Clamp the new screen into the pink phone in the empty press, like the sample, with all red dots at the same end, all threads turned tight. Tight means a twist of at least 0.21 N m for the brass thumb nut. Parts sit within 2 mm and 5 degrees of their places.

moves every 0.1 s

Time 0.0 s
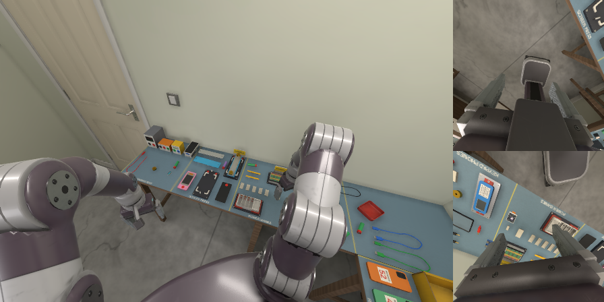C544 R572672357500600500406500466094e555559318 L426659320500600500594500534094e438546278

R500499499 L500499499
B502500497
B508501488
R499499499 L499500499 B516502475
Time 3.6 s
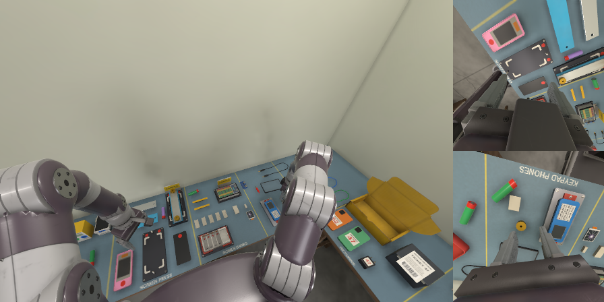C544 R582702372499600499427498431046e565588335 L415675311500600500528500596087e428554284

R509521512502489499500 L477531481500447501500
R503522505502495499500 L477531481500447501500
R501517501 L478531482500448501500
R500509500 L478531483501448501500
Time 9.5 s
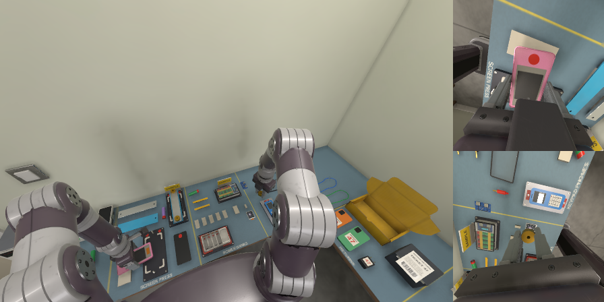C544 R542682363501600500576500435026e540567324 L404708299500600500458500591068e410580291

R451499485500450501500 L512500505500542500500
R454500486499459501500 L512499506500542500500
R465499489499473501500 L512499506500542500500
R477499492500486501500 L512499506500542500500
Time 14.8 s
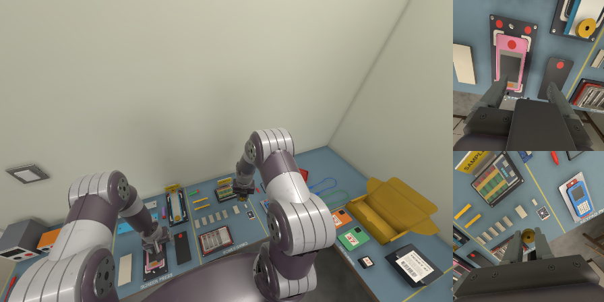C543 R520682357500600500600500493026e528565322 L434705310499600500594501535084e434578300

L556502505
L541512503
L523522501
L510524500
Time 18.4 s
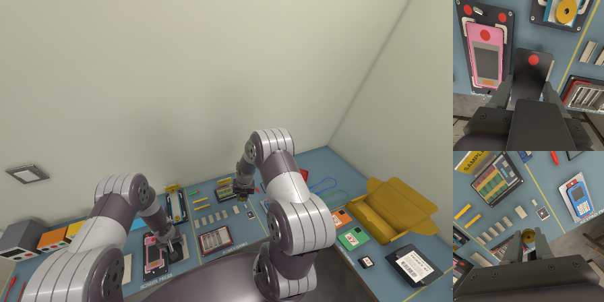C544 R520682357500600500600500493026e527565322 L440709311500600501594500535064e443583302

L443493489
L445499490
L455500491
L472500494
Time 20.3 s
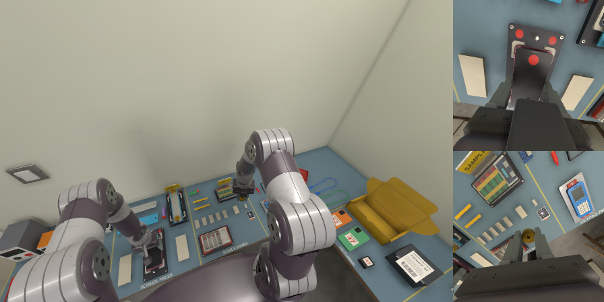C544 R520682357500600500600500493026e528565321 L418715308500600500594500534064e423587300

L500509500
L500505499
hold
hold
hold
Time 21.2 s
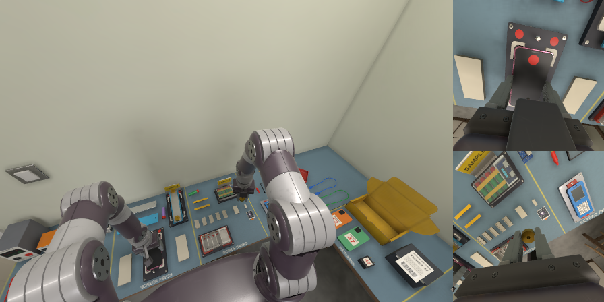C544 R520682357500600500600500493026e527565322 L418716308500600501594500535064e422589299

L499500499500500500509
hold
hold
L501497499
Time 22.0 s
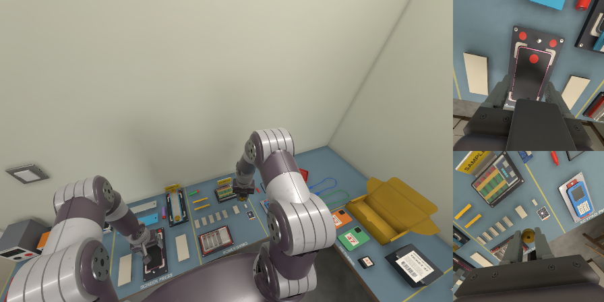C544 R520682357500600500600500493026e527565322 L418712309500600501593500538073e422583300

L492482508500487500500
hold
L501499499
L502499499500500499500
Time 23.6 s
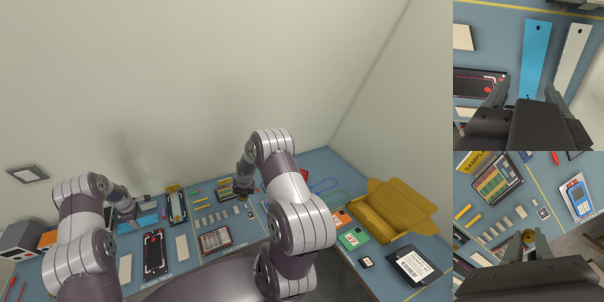C544 R520682357500600500600500493026e528565321 L390709341500600500470500595073e410593308

L498520501
L500511499
hold
hold
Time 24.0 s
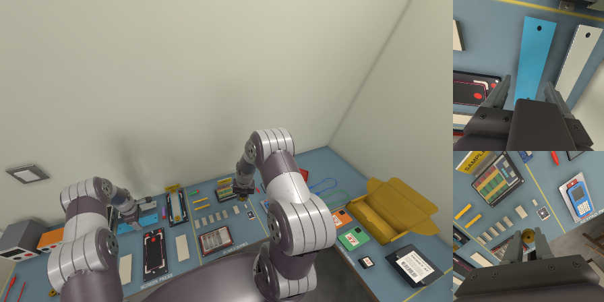C544 R520682357500600500600500493026e528565321 L389715341500600500468500595073e409598309

L501499499
hold
hold
L501500499500500500494
L500501499
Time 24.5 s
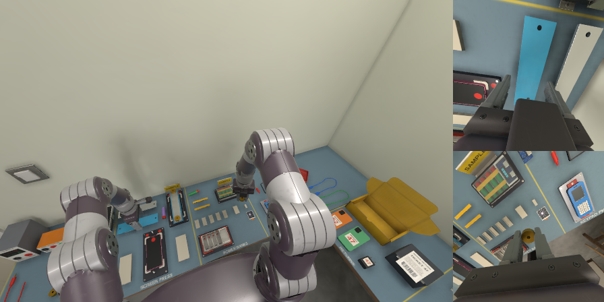C544 R520682357500600500600500493026e528565321 L389715341500600501468499595073e409598309

L500504500500500500495
L500508500
L501510499
L500507499
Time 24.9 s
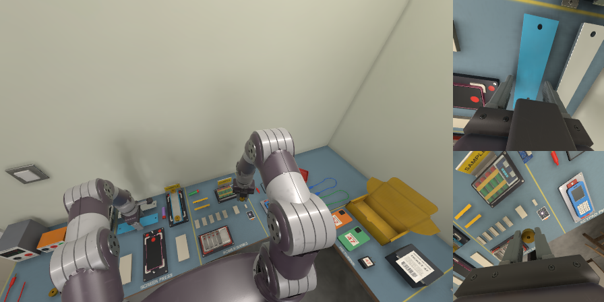C544 R520682357500600500600500493026e528565321 L389718341500600500468500595063e409601309

L500503499
hold
hold
L501499500500499500482
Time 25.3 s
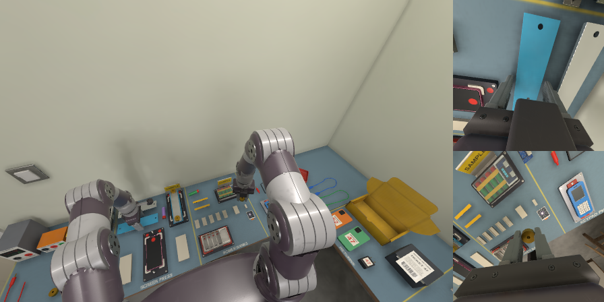C544 R520682357500600500600500493026e528565321 L389719341500600500468500595063e409602309

hold
L500499499500500500500
hold
hold
hold
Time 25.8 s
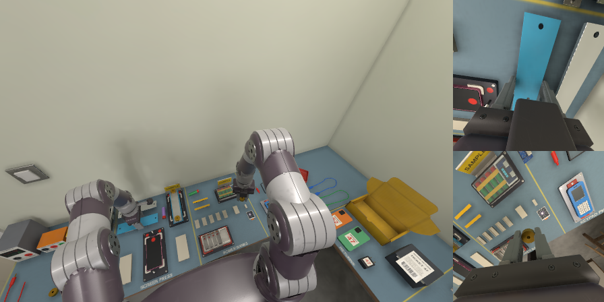C544 R520682357500600500600500493026e528565321 L389719341500600500467500595051e409602309

L501491499
L502481497
L508471491500502500500
L514467482500505500500
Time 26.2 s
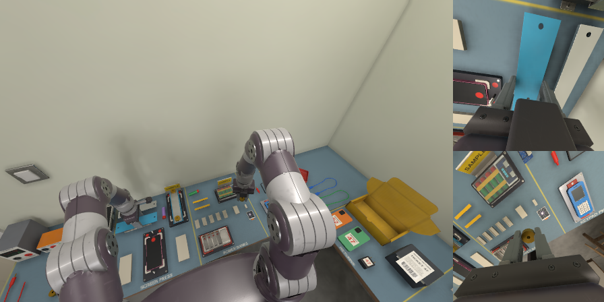C544 R521682357500600500600500493026e528565321 L391713340499600501468499595051e410595308

L522476472500517500500
L527489464499531500500
L529497462499542500500
L530500461499549499500
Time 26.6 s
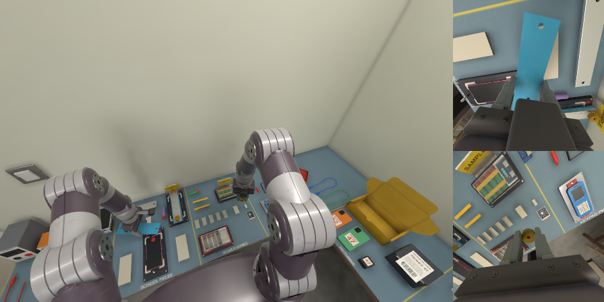C544 R520682357500600500600500493026e528565321 L401706327499600501508499600051e414583305

L530501461499552499500
L530500461499552500500
L529500462499551500500
L527500465499547500500
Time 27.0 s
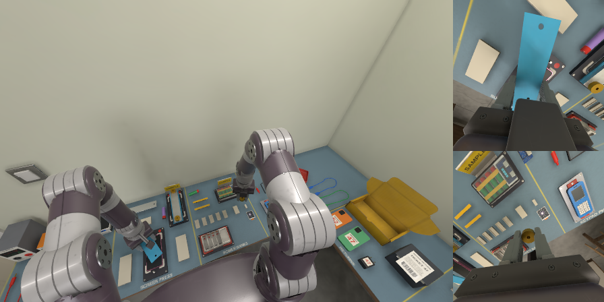C544 R520682357500600500600500493026e528565321 L412707313499600501569500572051e418579302

L519502475500534500500
L512503484499520500500
L505504492499509500500
L501504498
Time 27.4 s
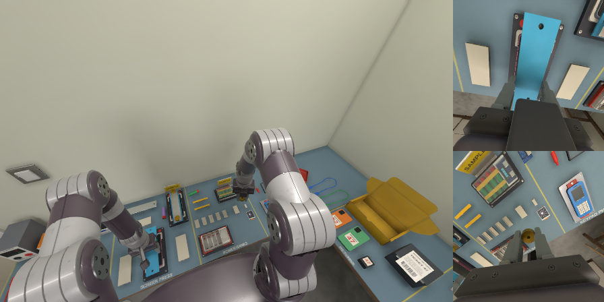C543 R520682357500600500600500493026e527565322 L419708304500600500593500536051e421580300

L500502499
hold
hold
hold
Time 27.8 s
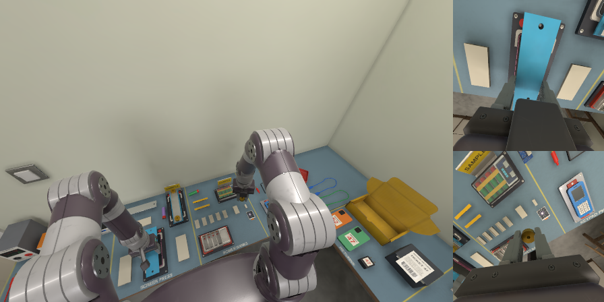C544 R520682357500600500600500493026e528565321 L419709304500600500593500536051e421581300

hold
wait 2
L500499500
L499500501500501500500
L499502501
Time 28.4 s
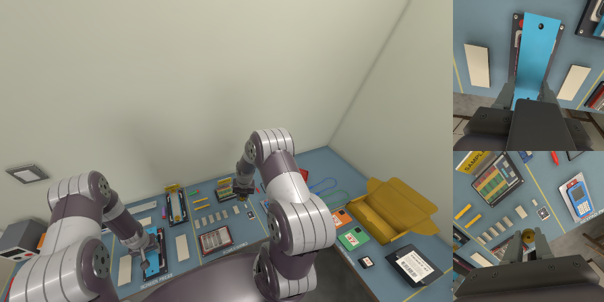C544 R520682357500600500600500493026e528565322 L419709304500600500593500536051e421581300

L499504501
L499508500
L500512499
L500514499
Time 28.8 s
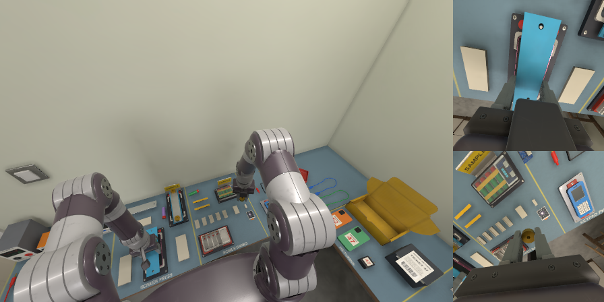C544 R520682357500600500600500493026e528565322 L419712304500600500594500535051e420585302

L500512500
L500507500
L500504500
hold
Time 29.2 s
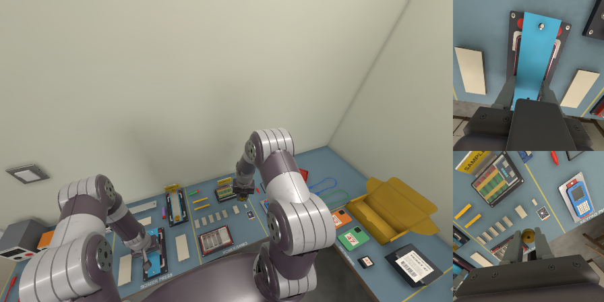C543 R520682357500600500600500493026e527565322 L418715305500600500594500535051e419588303

hold
L501502499
L501499499
R500499499
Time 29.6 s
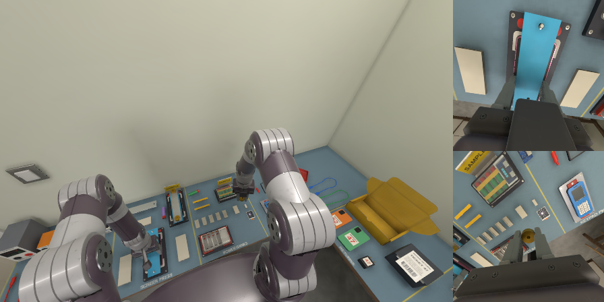C544 R520682357500600500600500493026e528565322 L419715305500600500594500535051e420587303

L501500499
L501502499
L500505499
hold
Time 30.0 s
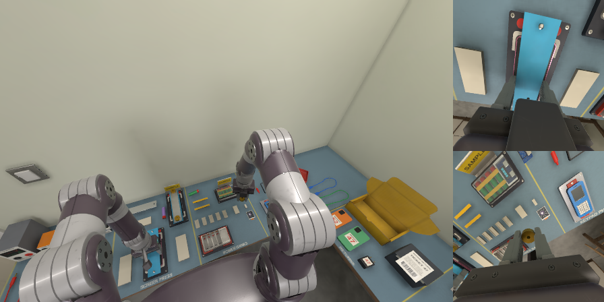C543 R520682357500600500600500493026e527565322 L418715305500600500594500535051e420587303

hold
hold
hold
L500502498
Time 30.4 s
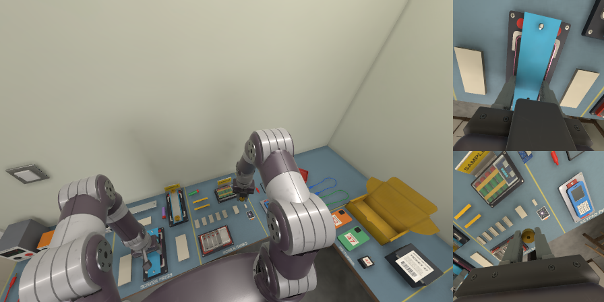C543 R520682357500600500600500493026e527565322 L418715305500600500594500535051e419587303

L500499498
hold
L500500498
L501502498
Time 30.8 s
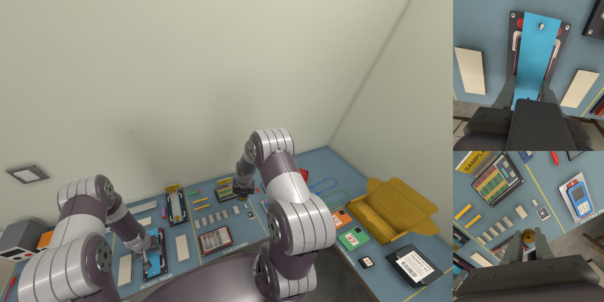C544 R520682357500600500600500493026e528565321 L419715304500600500594500535051e420587302

L501504499
hold
hold
L500500499
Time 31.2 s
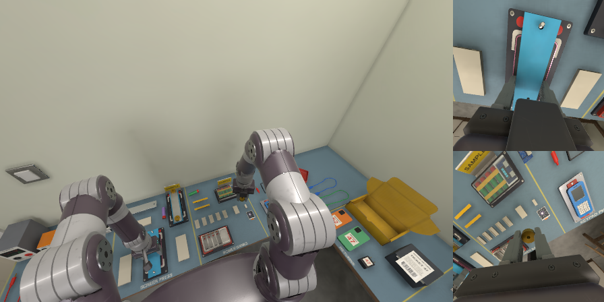C544 R520682357500600500600500493026e527565322 L419716304500600500594500535051e420588303

hold
L500500499500500500510
L500500499500500500508
hold
hold
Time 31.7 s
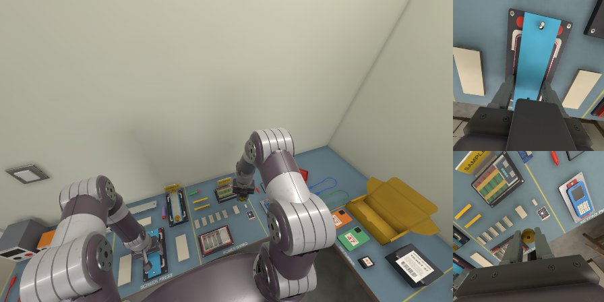C544 R520682357500600500600500493026e527565322 L419716304500600500594500535059e420588303

L500496499
L500488499500499500500
L496479505500495500500
L491473513500488500500
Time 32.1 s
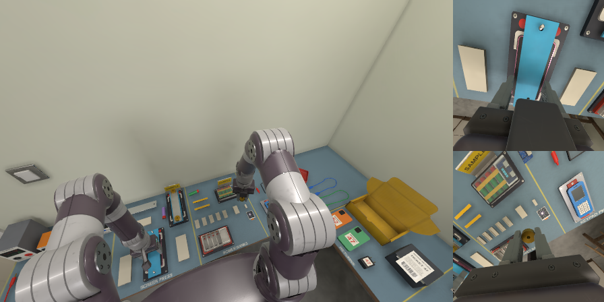C544 R520682357500600500600500493026e528565321 L418712305500600500593500538059e420584301

L486477522500482500497
L481488530500477500500
L478497533500473500500
L474499538500469500500
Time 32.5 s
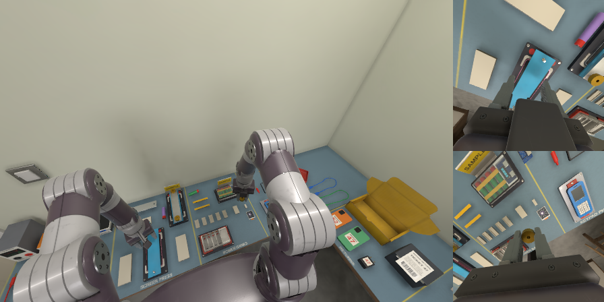C543 R520682357500600500600500493026e527565322 L412706315500600500579500561056e418580302

L470499545500464500500
L467499550500460501500
L466498552501459501500
L466498552501458501500
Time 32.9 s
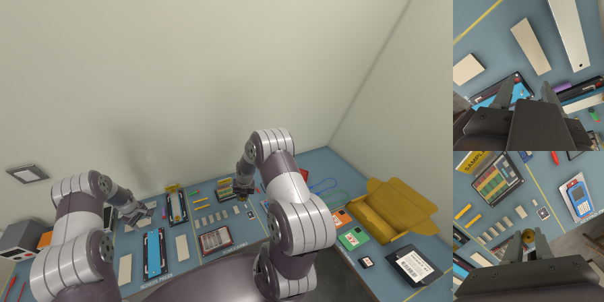C544 R520682357500600500600500493026e528565321 L397706337500600499528500596056e414588306

L466499552501458501500
L469501547501462501500
Re500501500 L475504539501469501500e491540512
L484512526501479501500
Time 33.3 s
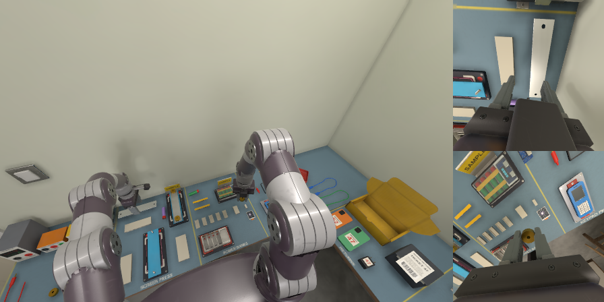C544 R520682357500600500600500493026e528565321 L383707357500600499473501596056e410604311

L493521512501490501500
L498521503
L500512500
L501505499
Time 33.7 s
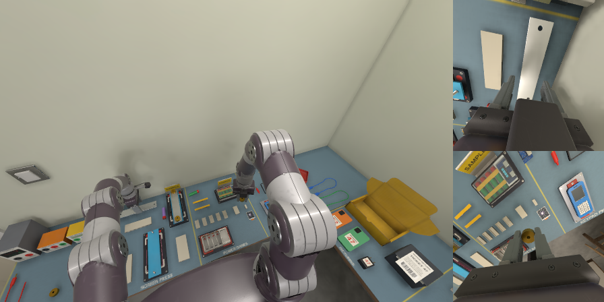C544 R520683357500600500600500493026e528566321 L381715360500600499465500594056e409615312

L501501499
hold
L500499499501500500500
hold
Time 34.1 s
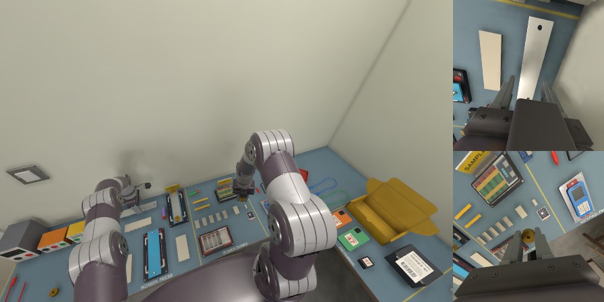C544 R520683357500600500600500493026e528566321 L381715361499600500465500594056e409616312

hold
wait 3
L501498500
hold
hold
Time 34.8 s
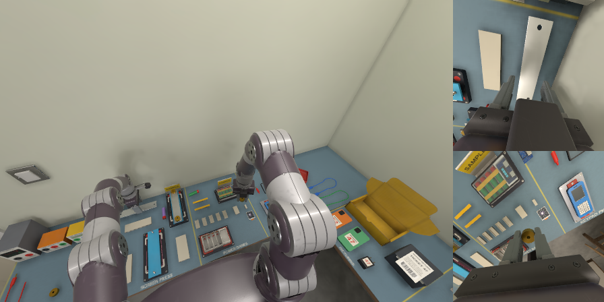C544 R520683357500600500600500493026e528566321 L381715361500600500465499594056e409615312

hold
L501501499500500500497
L500504499
L500508499
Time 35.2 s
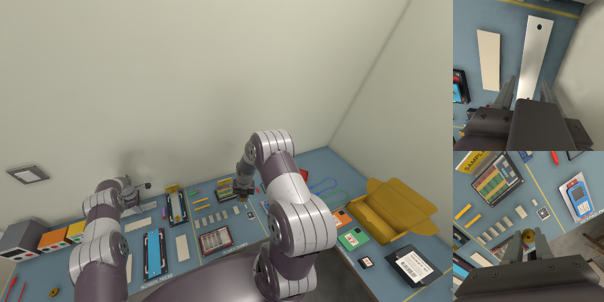C544 R520683357500600500600500493026e528566321 L381716361500600500465500594053e409617312

L500511499
L501508499
L501504499
L501500499500500500497
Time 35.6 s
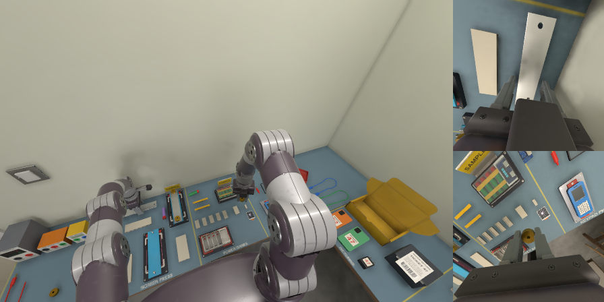C544 R520683357500600500600500493026e528566321 L381720361500600500465500594053e409621312

L501499499500500500497
L500499499
L500499499500500500483
hold
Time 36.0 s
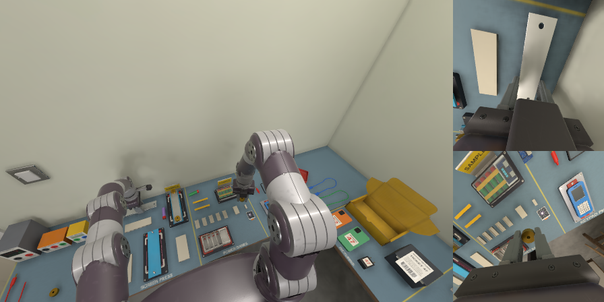C544 R520683357500600500600500493026e528566321 L381720361500600500465500594040e409621312

hold
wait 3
L501490498
L502481496
L508470487500502500500
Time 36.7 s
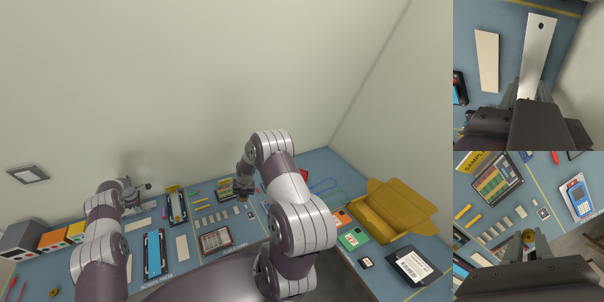C544 R521683357500600500600500493026e528566321 L382716360500600500465500594040e410616312

L516465475500505500500
L526474460500516500500
L532489450499529500500
L535497446498540500500
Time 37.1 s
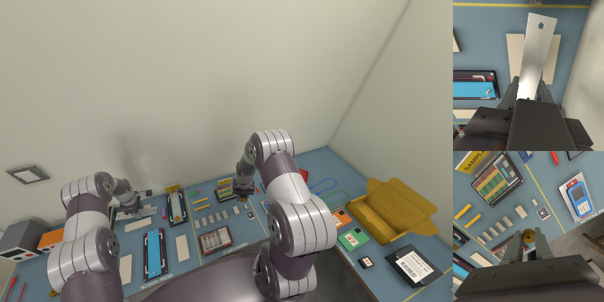C544 R520683357500600500600500493026e528566321 L391707346499600502488498599040e412593309

L535499445498546499500
L535500445499548499500
L535500445499549499500
L535500445499549500500
